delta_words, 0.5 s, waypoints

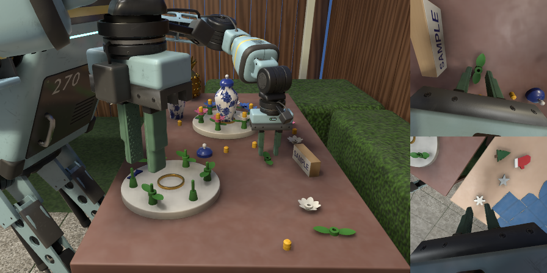R -71 179 353, 0 100 0, 79 0 -62, 27. L 179 429 870, 0 100 0, -100 0 -2, 32. Base. Camera 461, 0 40 92, 100 1 0

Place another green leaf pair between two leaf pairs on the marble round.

R right 0 L down 18 tipaway 0
